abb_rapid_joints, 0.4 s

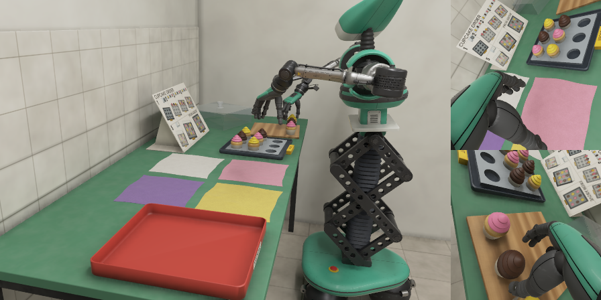R joints 43 105 -66 125 109 -27 -38, 354 -338 89, 1 0 -100, 73 69 0, 72, tips 15 3 124, 24 90 126, 7 90 126, -10 40 66, -21 39 59. L joints 83 101 -74 116 114 -62 -35, 396 370 234, 0 1 -100, -70 72 1, 96, tips 15 12 123, 21 -106 124, 4 -106 125, -13 -107 122, -28 -104 102. Torso joints 277. Base. Camera 242 1885 585, 20 -93 -30, -98 -22 2
T_ROB_R: MoveAbsJ [43.1,105.1,-66.0,125.1,108.7,-27.5,-37.7], vmax, fine, tool0;
T_ROB_R: g_MoveTo 71.7;
T_ROB_R: Set_thumb [14.6,3.3,124.4];
T_ROB_R: Set_index [24.1,90.2,125.7];
T_ROB_R: Set_middle [6.7,89.9,125.7];
T_ROB_R: Set_ring [-10.1,40.0,65.9];
T_ROB_R: Set_little [-21.2,39.2,59.2];
T_ROB_L: MoveAbsJ [82.8,100.9,-73.7,115.9,113.9,-61.7,-35.0], vmax, fine, tool0;
T_ROB_L: g_MoveTo 96.0;
T_ROB_L: Set_thumb [15.1,12.0,123.1];
T_ROB_L: Set_index [21.1,-105.7,124.2];
T_ROB_L: Set_middle [4.0,-106.3,125.3];
T_ROB_L: Set_ring [-12.5,-106.8,121.6];
T_ROB_L: Set_little [-28.1,-104.4,102.2];
Set_torso [277.4];
Set_base [0.0,0.0,0.0];

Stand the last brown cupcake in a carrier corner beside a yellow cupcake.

T_ROB_R: MoveAbsJ [40.1,101.0,-68.6,121.9,105.3,-23.5,-38.4], vmax, fine, tool0;
T_ROB_R: g_MoveTo 71.9;
T_ROB_R: Set_thumb [14.8,2.6,124.4];
T_ROB_R: Set_index [24.0,90.4,125.7];
T_ROB_R: Set_middle [6.7,90.0,125.7];
T_ROB_R: Set_ring [-10.2,40.0,65.8];
T_ROB_R: Set_little [-20.9,39.2,59.2];
Set_base [0.0,0.1,0.0];
